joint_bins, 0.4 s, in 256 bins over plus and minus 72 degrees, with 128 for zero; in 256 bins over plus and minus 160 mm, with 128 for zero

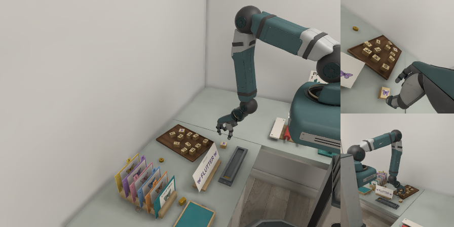R joints 19 68 126 -48 1, 426 -108 79, -5 3 -100, 94 -34 -6, 26, tips 15 19 125, 16 75 125, 6 44 74. Torso joints 868. Camera 146 840 847, 45 -71 -54, -86 -50 -6

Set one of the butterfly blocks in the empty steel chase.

123 133 129 113 90 68 128 128 128 128 128 128 128 128 128 128
